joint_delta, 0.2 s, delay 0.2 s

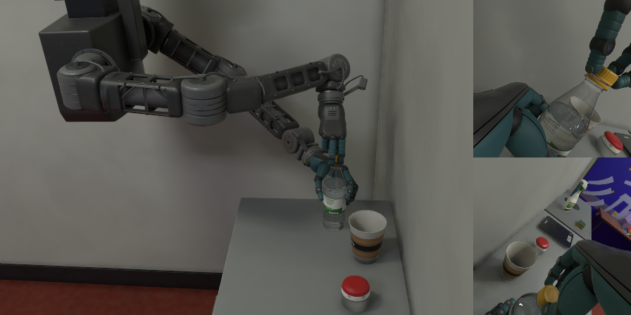R joints 89 18 -92 59 61 -111 126, 656 -211 218, -1 0 -100, 1 -100 0, 22, tips 12 27 124, 22 64 125, 3 64 125, -10 43 56. L joints 55 0 -76 49 66 -7 63, 652 -209 99, -1 -91 -42, -100 1 0, 51, tips 14 -15 124, 21 -80 126, 4 -81 126, -12 -81 122. Torso joints 428. Camera 625 -1385 914, -16 85 -50, 99 14 -8

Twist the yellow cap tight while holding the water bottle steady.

R500496501492502496505508t500495500i500505500m499505500r500500500 L492491519489475498507508t500504500i500495500m500495500r500495500
